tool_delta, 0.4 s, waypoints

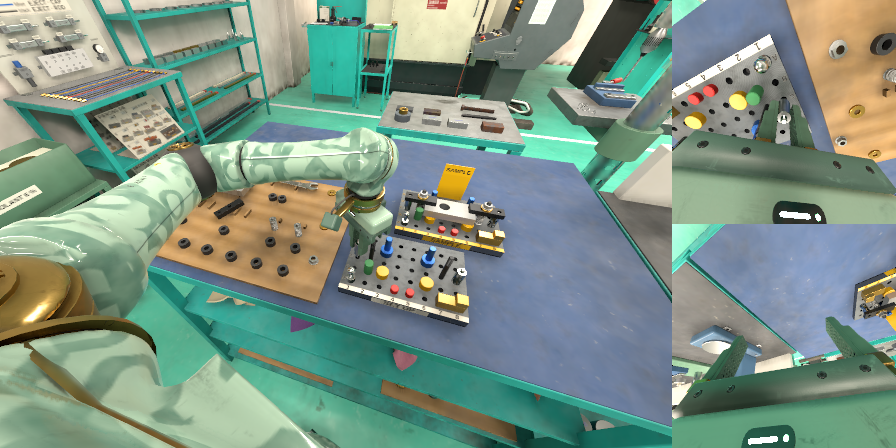R 497 264 130, 26 87 41, -84 -1 54, 110. L 49 402 335, 0 100 0, -57 0 82, 17. Base. Camera 1324, 0 71 70, 100 0 0

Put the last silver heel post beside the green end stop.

R500500500 L501499506500500500483 B500500500
